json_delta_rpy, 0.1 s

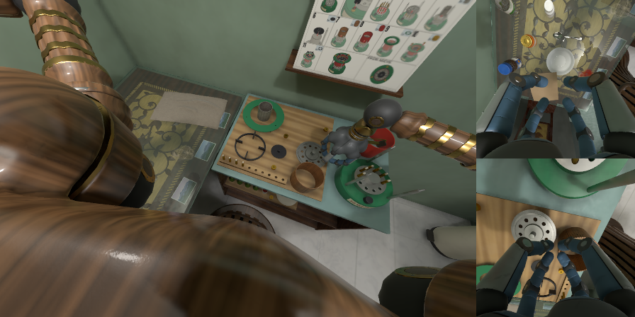R 522 -239 923, 0 0 -100, -85 53 0, 18, tips 0 -19 179, 19 0 178, 0 19 179, -19 0 179. L -7 733 1210, 0 0 -100, 88 -47 0, 50, tips 0 35 179, 35 0 178, 0 -35 178, -35 0 178. Base. Camera 91 24 1557, 39 16 -91, 37 -93 0

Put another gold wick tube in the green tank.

{"right": {"position": {"x": -6.0, "y": 24.0, "z": -3.8}, "rotation": {"roll": 0.0, "pitch": 0.1, "yaw": 0.2}}}
